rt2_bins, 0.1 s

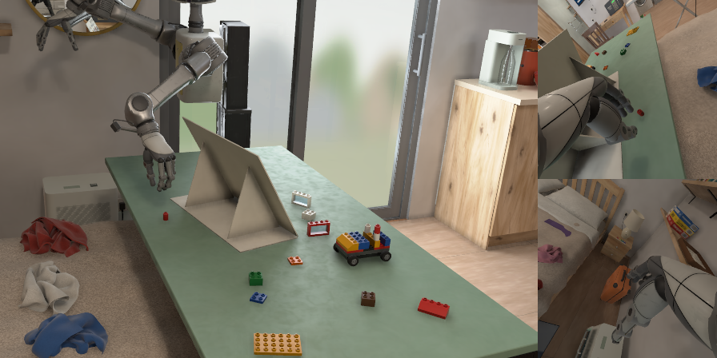R 603 175 371, 0 0 -100, 100 0 0, 104, tips 9 -10 133, 25 112 135, 6 113 135, -11 113 131. L 293 928 96, 1 0 -100, 56 -83 0, 27, tips 15 -29 134, 25 -72 135, 7 -72 135, -11 -44 71. Base. Camera 416 2637 749, -24 -91 -34, -97 24 6

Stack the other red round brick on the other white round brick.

0 128 128 128 128 128 128 0 128 128 128 128 128 128 128 128 128 128 128 128 124 133 125 127 128 134 188 128 128 128 128 128 128 128 128 128 128 128 128 128 128 128
